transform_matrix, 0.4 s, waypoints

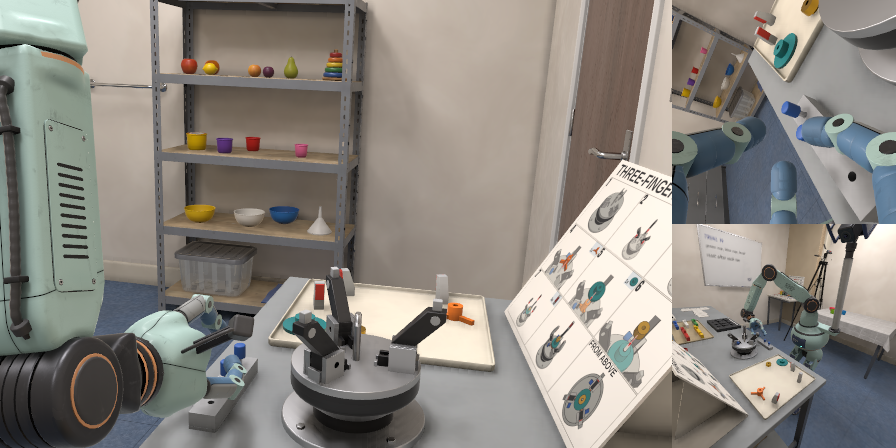R 357 -74 77, 8 95 -29, -1 -29 -96, 28, tips 0 -22 147, 19 11 147, -19 11 147. Base. Camera 595 -646 372, -18 95 -24, 98 20 4
matrix: 0.996 -0.012 0.083 0.357 -0.083 -0.295 0.952 -0.074 0.013 -0.956 -0.294 0.077; gripper: 0.028; thumb: 0.000 -0.022 0.147; index: 0.019 0.011 0.147; middle: -0.019 0.011 0.147
base: 0.000 0.000 0.000

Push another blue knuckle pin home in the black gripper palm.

matrix: 0.997 -0.017 0.081 0.354 -0.083 -0.277 0.957 -0.074 0.006 -0.961 -0.277 0.058
